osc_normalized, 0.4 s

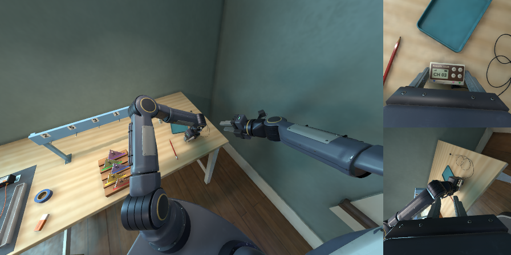R 501 81 268, 27 79 -56, 12 -60 -79, 31. L 552 294 17, 15 33 -93, 91 -41 0, 85. Camera 45 36 718, 61 30 -73, 44 -90 0

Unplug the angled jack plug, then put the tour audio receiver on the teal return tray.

[0.005, 0.023, -0.012, 0.000, 0.000, 0.000, 0.44, 0.004, 0.010, 0.132, -0.047, 0.001, 0.015, -0.36]
